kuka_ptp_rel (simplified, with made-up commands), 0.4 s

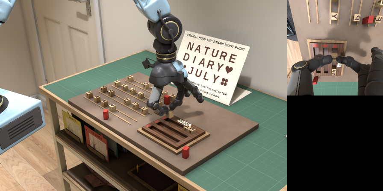R joints 32 30 -4 123 5 25 -23, 508 -313 76, 3 -1 -100, 96 -29 4, 11, tips 0 -20 158, 30 113 167, 0 14 160, -30 113 166. Torso joints 540. Camera -443 -854 695, 74 49 -46, 53 -84 -5

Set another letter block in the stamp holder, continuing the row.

PTP_REL {A1 4.97, A2 2.14, A3 0.48, A4 -2.52, A5 0.02, A6 0.39, A7 -4.50}
GRIP(0.0)
